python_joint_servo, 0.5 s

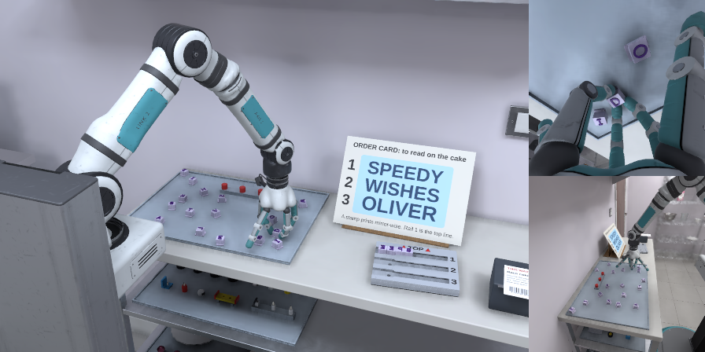R joints 28 40 105 0 35 64, 521 -242 22, 0 0 -100, -3 -100 0, 21, tips 0 -18 147, 111 -36 131, 11 15 147, -11 15 147, -113 -37 129. Torso joints 750. Base. Camera -716 -707 860, 83 34 -45, 37 -93 -2
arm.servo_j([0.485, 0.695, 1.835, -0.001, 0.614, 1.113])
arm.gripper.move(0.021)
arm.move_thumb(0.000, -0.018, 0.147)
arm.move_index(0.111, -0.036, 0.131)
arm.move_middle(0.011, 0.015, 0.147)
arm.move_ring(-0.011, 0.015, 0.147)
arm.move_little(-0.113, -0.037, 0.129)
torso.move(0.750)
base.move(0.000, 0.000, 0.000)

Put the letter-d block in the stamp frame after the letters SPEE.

arm.servo_j([0.496, 0.663, 1.830, -0.002, 0.652, 1.067])
arm.gripper.move(0.004)
arm.move_thumb(0.000, -0.004, 0.138)
arm.move_index(0.101, -0.033, 0.139)
arm.move_middle(0.004, 0.005, 0.140)
arm.move_ring(-0.003, 0.004, 0.139)
arm.move_little(-0.102, -0.033, 0.138)
